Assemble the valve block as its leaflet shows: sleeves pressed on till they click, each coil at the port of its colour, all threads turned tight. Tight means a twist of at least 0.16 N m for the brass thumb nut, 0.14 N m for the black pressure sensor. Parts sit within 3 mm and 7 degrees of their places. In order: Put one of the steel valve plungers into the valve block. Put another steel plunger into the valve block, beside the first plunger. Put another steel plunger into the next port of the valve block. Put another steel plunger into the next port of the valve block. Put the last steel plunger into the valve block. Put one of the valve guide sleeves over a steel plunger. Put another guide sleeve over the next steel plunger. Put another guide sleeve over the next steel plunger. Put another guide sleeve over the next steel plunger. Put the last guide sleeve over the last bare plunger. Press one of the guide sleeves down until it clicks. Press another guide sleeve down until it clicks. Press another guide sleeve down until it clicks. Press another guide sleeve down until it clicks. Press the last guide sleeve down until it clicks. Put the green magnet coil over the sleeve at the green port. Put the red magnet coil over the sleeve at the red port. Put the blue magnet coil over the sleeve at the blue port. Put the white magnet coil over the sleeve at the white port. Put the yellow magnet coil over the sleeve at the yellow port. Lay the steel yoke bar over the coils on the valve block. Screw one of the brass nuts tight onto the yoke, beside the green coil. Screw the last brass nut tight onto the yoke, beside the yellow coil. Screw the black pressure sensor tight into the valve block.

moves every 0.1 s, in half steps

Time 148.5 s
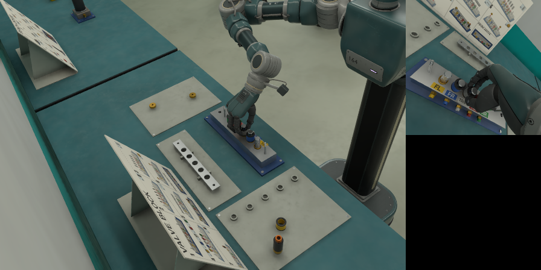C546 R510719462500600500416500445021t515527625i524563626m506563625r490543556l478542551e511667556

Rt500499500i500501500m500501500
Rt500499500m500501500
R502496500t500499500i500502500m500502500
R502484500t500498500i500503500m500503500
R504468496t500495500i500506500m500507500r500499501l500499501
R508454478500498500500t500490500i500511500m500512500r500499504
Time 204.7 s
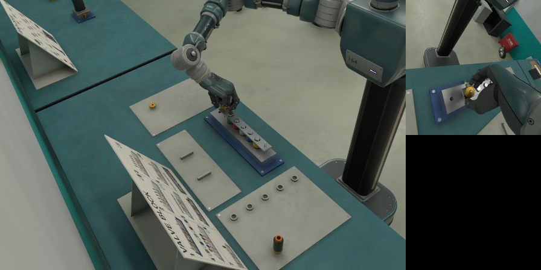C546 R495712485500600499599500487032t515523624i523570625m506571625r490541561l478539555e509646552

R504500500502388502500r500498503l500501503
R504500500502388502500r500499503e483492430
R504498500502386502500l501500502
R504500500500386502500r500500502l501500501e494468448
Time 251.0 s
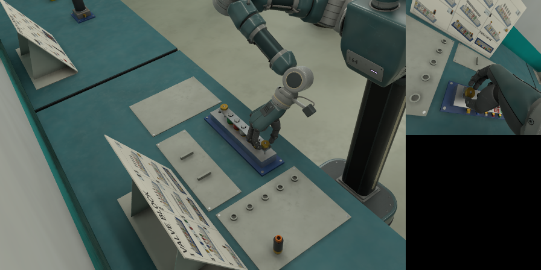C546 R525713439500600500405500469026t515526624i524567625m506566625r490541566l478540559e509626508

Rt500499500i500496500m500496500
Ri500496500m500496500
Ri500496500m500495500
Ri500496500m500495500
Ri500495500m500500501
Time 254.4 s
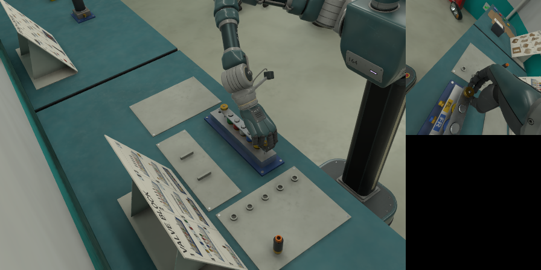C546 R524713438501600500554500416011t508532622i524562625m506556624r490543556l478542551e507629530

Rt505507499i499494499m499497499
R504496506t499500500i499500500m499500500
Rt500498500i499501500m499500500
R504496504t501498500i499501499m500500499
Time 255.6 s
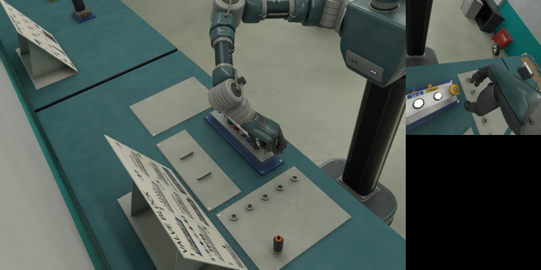C546 R525708429500600499598500480044t514518624i523577625m506576625r490541564l478540558e505639511

R504498468500404500500r500500502l501500502
R502500468500404502500
R502500468500404502500r500500501l501500501
R502500468500404502500e551504394
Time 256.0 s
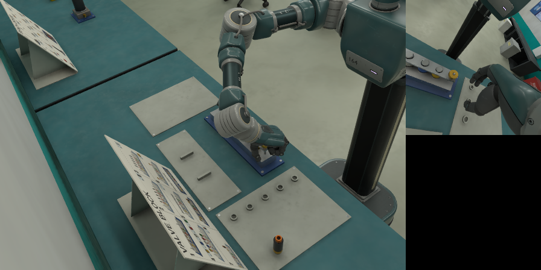C546 R525708422501600499588499548044t515518624i523577625m506577625r490541565l479539559e511643487

R502500468500404502500
R502500468500404504500
R502500468500404504500e549520428
R500498468500404504500e545514442
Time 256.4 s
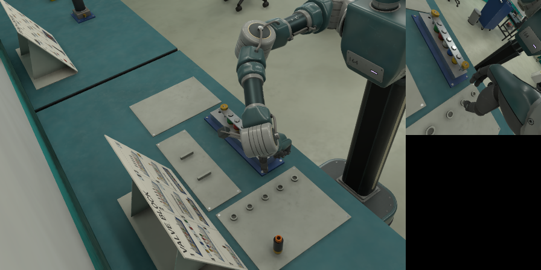C546 R525708415502600500537500593044t515518624i523577625m506577625r490541566l479539559e522644470

R500500468500404502500
R498500468498404504500
R500500468498404504500e520496478
R500500470498404504500e504510494
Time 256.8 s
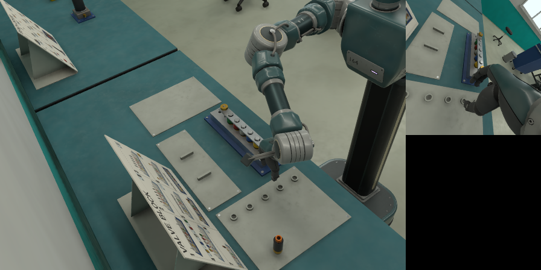C546 R525708408501600500469500595044t515518624i523577625m506577625r490541566l479539559e528644463

R500500468498404502500e494512506
R498498468498404502500e488512510
R498498468498404502500e482502520
R500500468498404502500e474510530
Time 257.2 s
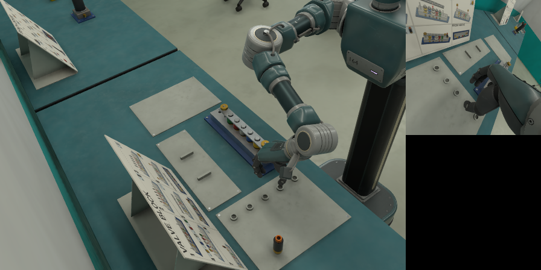C546 R525708401501600501416500554044t515518624i523577625m506577625r490541566l479539559e526646465

R500498468498404502500e468520536
R502498468498404500500e468510538
R500498468498404500500e468492544
R502498466498406500500e470490544
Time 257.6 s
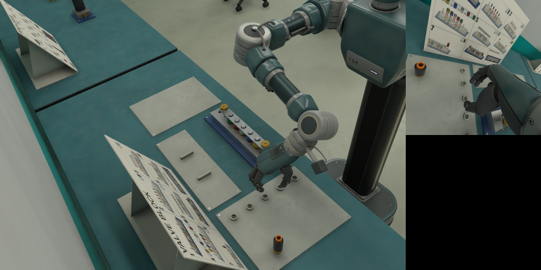C546 R525708394500600501401500487044t515518624i523577625m506577625r490541566l479539559e520647472

R500498452498422500500
R501500434498440500500
R503502410498466500500e526524462
R503502396e549550434
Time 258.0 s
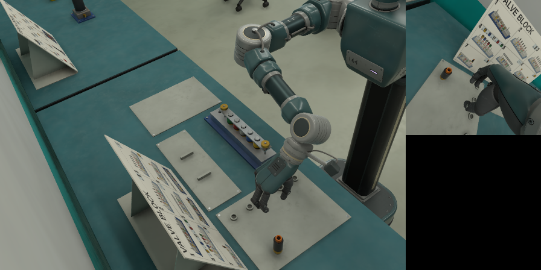C546 R525707379500600501412501452044t515518624i523577625m506577625r490541566l479539559e520648472

R505506398
R503512412
R503514436e556530448
R502518460
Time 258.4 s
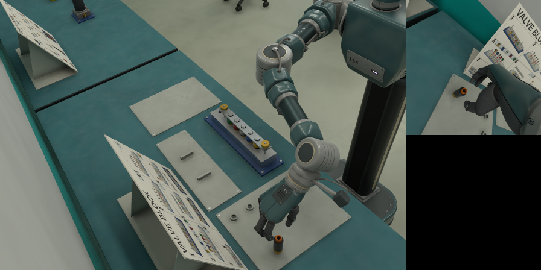C546 R525710362500600502412501452044t515518624i523577625m506577625r490541566l479539559e533655458

R500518482
R500510494
R500504500
hold
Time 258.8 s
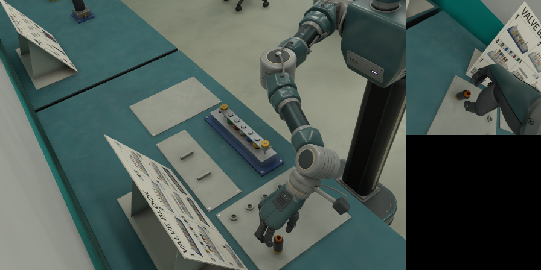C546 R525712361500600501412500453044t515518624i523577625m506577625r490541566l479539559e536658455

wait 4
R500498504
hold
hold
hold
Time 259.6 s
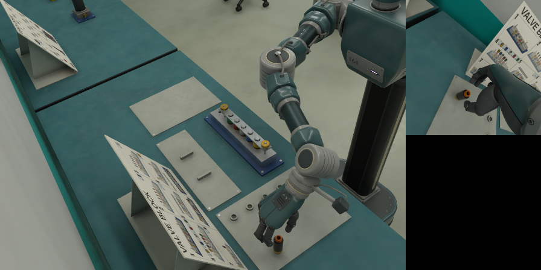C546 R525712361500600501412500453044t515518624i523577625m506577625r490541566l479539559e535658456

R502514502t500505500i500496500m500495500
R502528504
R504534504t500505500i500496500m500495500
R502526502t500504500i500496500m500495500
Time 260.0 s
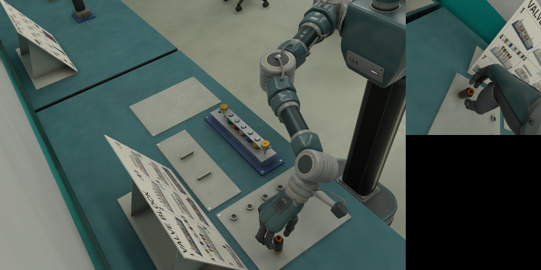C546 R525717361500600501412500453034t515523624i523572625m506571625r490541566l479539559e536660456

R502516500t500504500i500496500m500496500
R502508502t500504500i500496500m500495500
Rt500504500i500496500m500495500
Rt500504500i500496500m500495500
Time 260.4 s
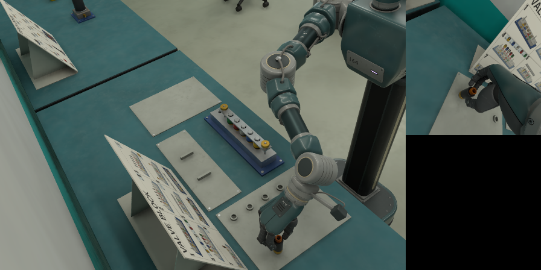C546 R525719361500600501412500453023t515527624i523567625m506565625r490541566l479539559e536661456

Rt500505500i500496500m500495500
Rt500505500i500496500m500495500
Rt500499500i500496500m500501500
Rt500506499i500499500m500498499
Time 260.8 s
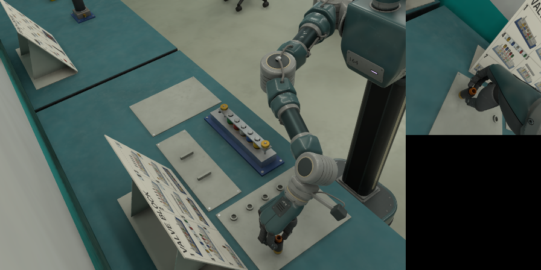C546 R525719361500600501412500453021t515528625i524564626m506563626r490541566l479539559e536661456

Rt501515495i499496498m500494497r500500498l500500498
R502498502t502521493i499493497m500491496r500500497
R502490502t502515495i499493498m500492497l501500497
R502480500r500500497
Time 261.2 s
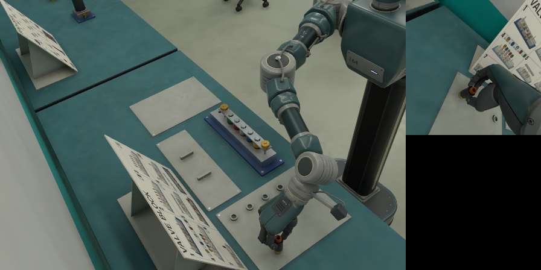C546 R525718361500600501412500453018t515531624i524564625m506563625r490540563l479539557e536661456

R502470500r500500497l501501498
R502464502t501514496l500500498
R500468502r500500497l500500498
R500478502
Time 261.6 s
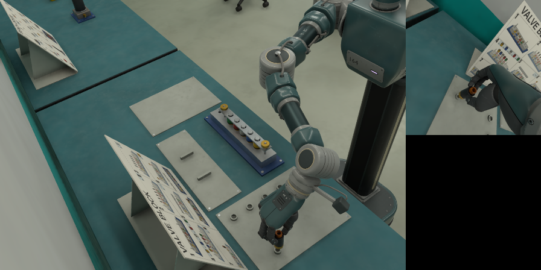C546 R525712361500600500412500453018t515531624i524564625m506563625r490540559l479540554e535657456

R502488502r500501497l500501498
R502492502
hold
Rr500501499l500501498
hold
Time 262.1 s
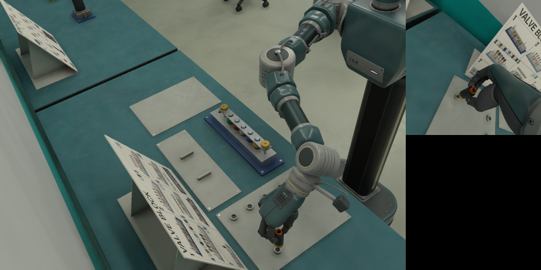C546 R525711361500600501412500453018t515531624i524564625m506563625r490542557l478541551e535657456

hold
R502480504500498500500r500501499
R500456510500496500500
R494434526498492500500t501515496
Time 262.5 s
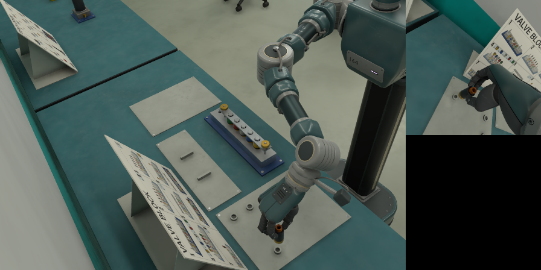C546 R525705362500600500413500451018t515531624i524564625m506562625r490543556l478542551e534654457

R490426548500490500500
R481434574500490500500t501516495i499492497m500491496
R477450592500490500500t501518494i499491497m499490496e429480581
R473470604500490500500t501520493i499490497m499489495
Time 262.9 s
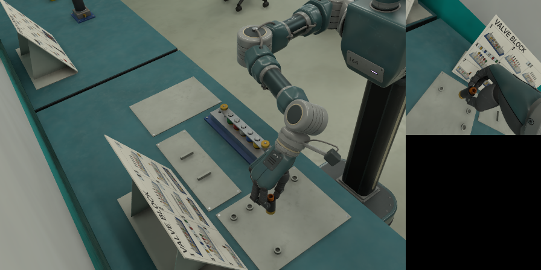C546 R520693378499600500417499445017t515531624i524564625m506562625r490543556l478542551e521647470

R473484608502488500500
R475494608502488500500t502520493
R475498608502490498500
R473500608500490498500
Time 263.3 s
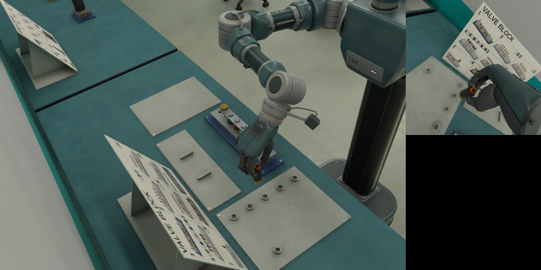C546 R515692400500600500421500439017t515531624i524564625m506562625r490543556l478542551e509646492

R473500608500488500500
R475500610502488500500
R475500608502490500500
R475500606502490500500
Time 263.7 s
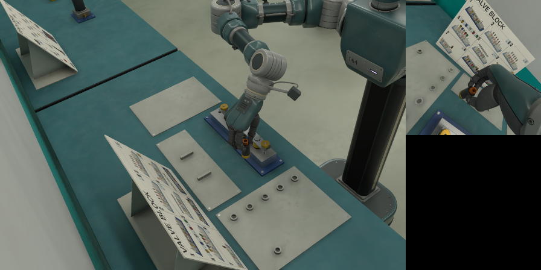C546 R509692423499600500426499433017t515531624i524564625m506562625r490543556l478542551e503647517

R475500606502490500500
R475498606500490500500
R475500606500488500500
R475500606502488500500
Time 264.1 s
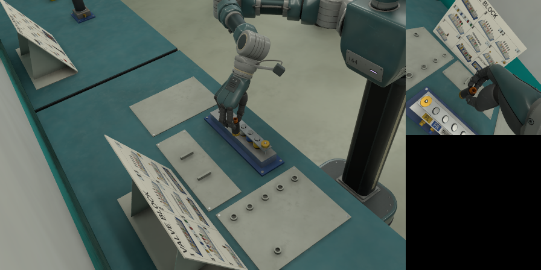C546 R503692446499600500432499427017t515531624i524564625m506562625r490543556l478542551e505649543

R475500606502490500500
R475498606500490500500
R473498606500490500500
R473498606502490500500
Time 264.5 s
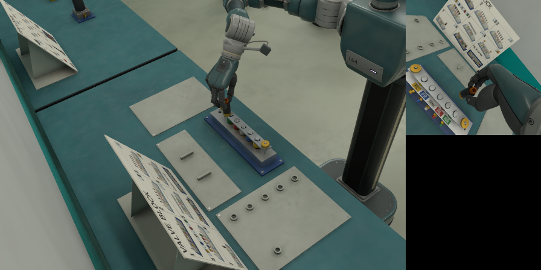C546 R497692468499600500438499422017t515531624i524564625m506562625r490543556l478542551e515651567

R475500606502488500500
R477506604500488500500
R477518596500490500500
R483542568500490500500
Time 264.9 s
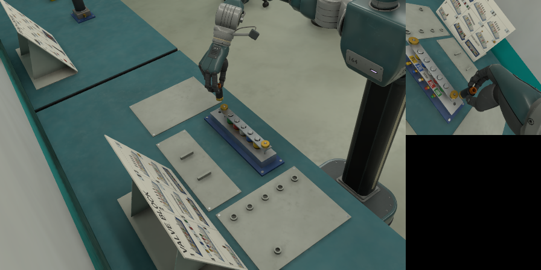C546 R492695489499600500444499417017t515531624i524564625m506562625r490543556l478542551e530653585

R492564536502492500500
R498564512502494500500
R502548502
R504528500500498500500
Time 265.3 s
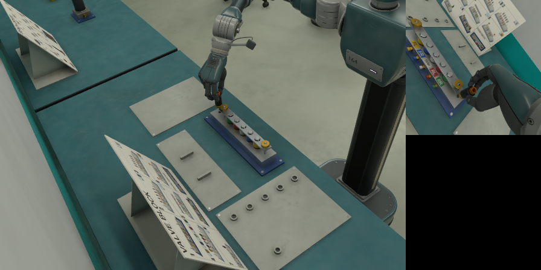C546 R491707492500600500447500415017t515531624i524564625m506562625r490543556l478542551e534654589

R504512500
hold
hold
Ri498489497m500490496
hold
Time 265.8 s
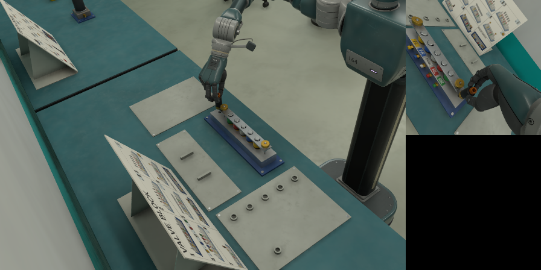C546 R491708492500600500448500415017t515531624i524564625m506562625r490543556l478542551e534654589

hold
Rt502513496i498493497m500493497
R504498496
hold
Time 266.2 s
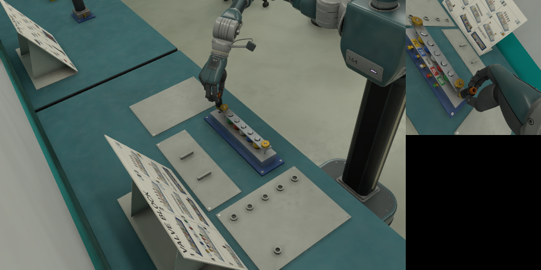C546 R491708492500600500448500415018t515530624i523564625m506562625r490543556l478542551e534654588

Rt501514496i499493498
hold
hold
R504504500500500502500
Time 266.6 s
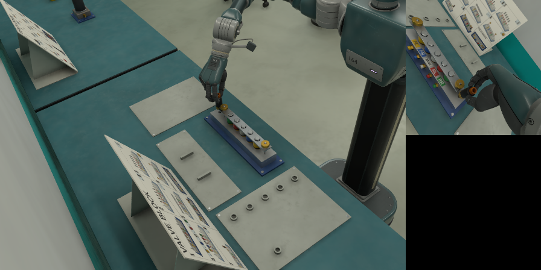C546 R491708492500600500448500415018t516530624i523564625m506562625r490543556l478542551e534654588

R504510500502500504500
R504512500502500504500
R504510500502500504500
R504506500
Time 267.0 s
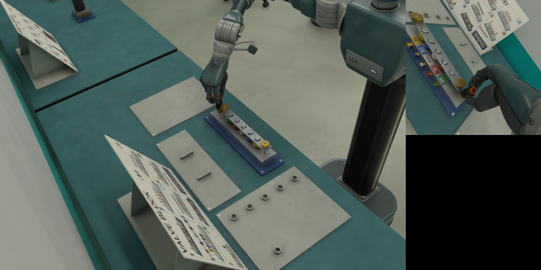C546 R491710492497600501448500415018t516530624i523564625m506562625r490543556l478542551e534654588

R502504500
R502502498
R502502498
R504502500
